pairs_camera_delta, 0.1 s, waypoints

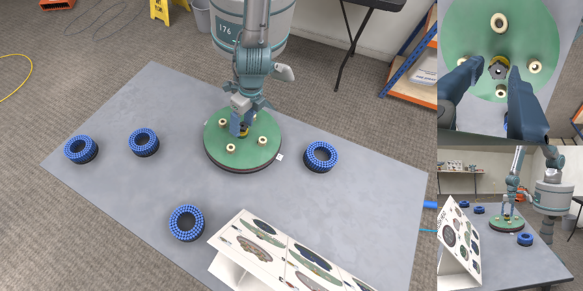R 93 -77 751, 5 51 86, 71 -62 33, 49. Base. Camera 694, -5 -51 -86

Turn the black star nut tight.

position x=-6 y=-1 z=+1 rotation rx=-0.5 ry=-8.5 rz=-14.1
